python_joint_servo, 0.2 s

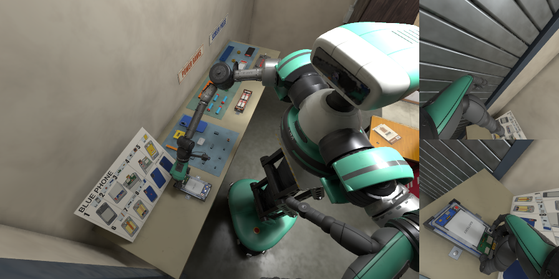R joints 78 30 -116 76 95 -24 -13, 505 -73 36, -4 -6 -100, 56 82 -7, 39, tips 15 9 116, 16 83 115, 6 43 74, -10 41 65, -22 39 60. L joints 82 111 -23 132 96 -68 109, 331 321 686, 73 -55 -40, -61 -79 -4, 96, tips 15 12 123, 21 -106 124, 4 -106 125, -13 -107 122, -28 -104 102. Torso joints 428. Base. Camera 431 342 1000, -8 -55 -83, -98 17 -2
right.servo_j([1.357, 0.523, -2.024, 1.324, 1.650, -0.415, -0.218])
right.gripper.move(0.039)
right.move_thumb(0.015, 0.009, 0.116)
right.move_index(0.016, 0.083, 0.115)
right.move_middle(0.006, 0.043, 0.074)
right.move_ring(-0.010, 0.041, 0.065)
right.move_little(-0.022, 0.039, 0.060)
left.servo_j([1.439, 1.931, -0.406, 2.305, 1.670, -1.192, 1.910])
left.gripper.move(0.096)
left.move_thumb(0.015, 0.012, 0.123)
left.move_index(0.021, -0.106, 0.124)
left.move_middle(0.004, -0.106, 0.125)
left.move_ring(-0.013, -0.107, 0.122)
left.move_little(-0.028, -0.104, 0.102)
torso.move(0.428)
base.move(0.000, 0.000, 0.000)

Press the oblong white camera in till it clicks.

right.servo_j([1.314, 0.507, -2.016, 1.278, 1.665, -0.412, -0.260])
right.gripper.move(0.040)
right.move_index(0.015, 0.085, 0.117)
right.move_little(-0.021, 0.039, 0.059)
left.servo_j([1.425, 1.919, -0.398, 2.302, 1.658, -1.195, 1.915])
